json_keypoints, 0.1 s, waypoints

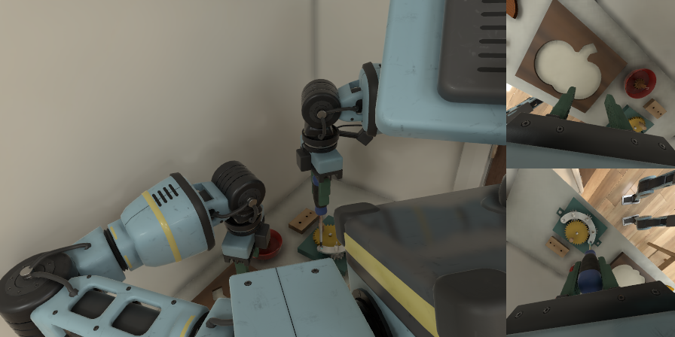R 489 97 195, 0 0 -100, -100 -7 0, 29. L 403 269 117, 9 0 -100, 90 -42 9, 54. Base. Camera -118 282 695, 83 -7 -56, -15 -98 -9
{"right": {"points": [488.3, 97.4, 314.7, 513.4, 98.5, 194.7, 464.1, 95.3, 194.6]}, "left": {"points": [391.9, 268.7, 236.8, 436.7, 252.9, 120.5, 369.4, 284.2, 114.2]}, "base": [0.0, 0.0, 0.000]}

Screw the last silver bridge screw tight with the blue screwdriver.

{"right": {"points": [486.6, 98.1, 317.6, 497.2, 101.9, 197.7, 478.9, 92.7, 197.5]}, "left": {"points": [391.1, 268.5, 236.2, 436.0, 253.1, 119.8, 368.5, 283.8, 113.5]}, "base": [0.1, 0.1, 0.000]}
